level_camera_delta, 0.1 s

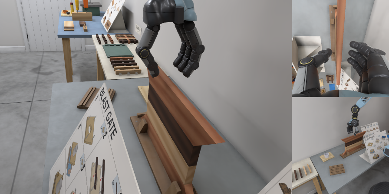R 75 213 532, 13 99 3, 95 -14 29, 51, tips 0 -38 176, 30 36 178, 0 36 179, -30 36 178. Camera 1305, 4 50 86, 100 -8 0

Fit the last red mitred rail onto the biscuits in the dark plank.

R478471486500500500509t500496500i500504500m500503500r500504500
